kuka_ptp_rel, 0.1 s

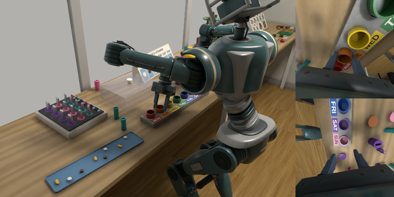R joints 90 44 -78 135 -82 99 -18, 300 -133 152, 1 0 -100, 94 34 1, 54. L joints 104 42 -121 139 -91 86 24, 253 213 46, -11 32 -94, -94 -35 0, 43. Torso joints 312. Base. Camera -516 896 685, 68 -54 -50, -62 -79 0

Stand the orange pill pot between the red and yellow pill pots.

L: PTP_REL {A1 -0.03, A2 0.18, A3 0.01, A4 -0.05, A5 0.06, A6 -0.09, A7 -0.26}
L: GRIP(31.9)
